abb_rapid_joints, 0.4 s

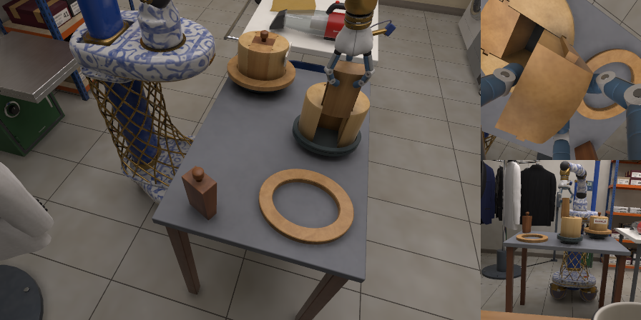R joints 3 57 -39 45 37 80 60, 682 -172 1066, 13 3 -99, 1 -100 -3, 54, tips 0 -48 147, 24 16 145, -25 15 144. Torso joints 587. Base. Camera 580 -902 1540, -15 62 -77, 96 27 3
MoveAbsJ [3.0,56.9,-38.7,44.7,36.8,80.1,59.6], vmax, fine, tool0;
g_MoveTo 54.5;
Set_thumb [0.0,-48.1,146.6];
Set_index [23.9,15.6,144.6];
Set_middle [-24.8,15.2,144.5];
Set_torso [586.9];
Set_base [0.0,0.0,0.0];

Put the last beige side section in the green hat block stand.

MoveAbsJ [2.7,60.0,-37.6,46.9,36.9,75.9,58.9], vmax, fine, tool0;
g_MoveTo 39.2;
Set_thumb [0.0,-19.0,138.7];
Set_index [21.0,-2.4,139.7];
Set_middle [-22.5,-1.7,139.8];
